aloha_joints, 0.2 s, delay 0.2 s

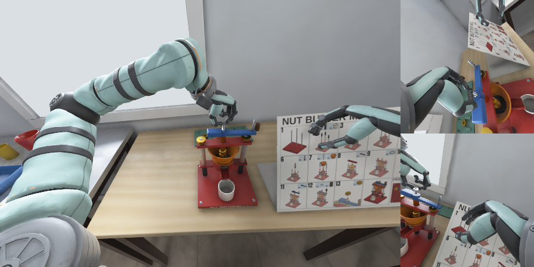R joints 91 75 -53 123 99 -61 83, 485 -72 1108, -1 51 -86, 93 32 18, 26, tips 13 20 105, 20 59 105, 6 59 105. L joints 95 75 -52 119 116 -90 65, 480 148 1093, 0 0 -100, -85 53 0, 5, tips 15 -26 91, 15 -50 92, 5 -37 56. Torso joints 193. Base. Head 28 29. Camera 174 43 1323, 66 41 -63, 46 -88 -9
[1.655, 1.315, -0.900, 2.080, 2.022, -1.569, 1.128, 0.06, 0.015, -0.026, 0.091, 0.015, -0.050, 0.092, 0.005, -0.037, 0.056, 1.594, 1.304, -0.925, 2.142, 1.732, -1.063, 1.455, 0.33, 0.013, 0.020, 0.105, 0.020, 0.059, 0.105, 0.006, 0.059, 0.105, 0.193, 0.000, 0.000, 0.000, 0.489, 0.511]

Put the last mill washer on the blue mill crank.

[1.645, 1.320, -0.897, 2.093, 2.006, -1.557, 1.130, 0.02, 0.015, -0.029, 0.089, 0.015, -0.048, 0.091, 0.005, -0.037, 0.056, 1.594, 1.304, -0.925, 2.142, 1.732, -1.063, 1.455, 0.33, 0.013, 0.020, 0.105, 0.020, 0.059, 0.105, 0.006, 0.058, 0.105, 0.193, 0.000, 0.000, 0.000, 0.488, 0.512]
